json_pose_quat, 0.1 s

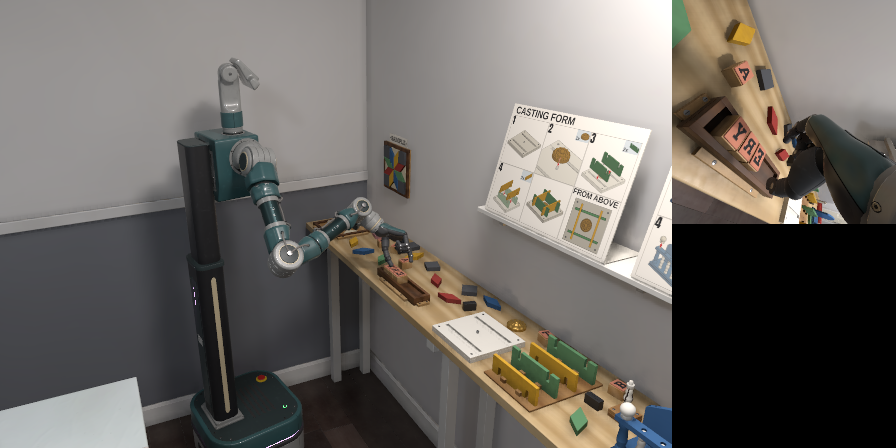R 421 -467 92, -10 -59 -80, 99 -16 0, 39, tips 15 10 125, 15 84 125, 7 44 74, -10 40 66, -21 39 59. Base. Camera -670 -1804 882, 50 79 -36, 84 -54 -2
{"arm": {"position": [0.421, -0.467, 0.092], "rotation": [0.203, 0.725, 0.614, -0.238], "gripper": 0.039, "thumb": [0.015, 0.010, 0.125], "index": [0.015, 0.084, 0.125], "middle": [0.007, 0.044, 0.074], "ring": [-0.010, 0.040, 0.066], "little": [-0.021, 0.039, 0.059]}, "base": [0.000, 0.000, 0.000]}

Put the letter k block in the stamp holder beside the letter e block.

{"arm": {"ring": [-0.010, 0.040, 0.065]}}
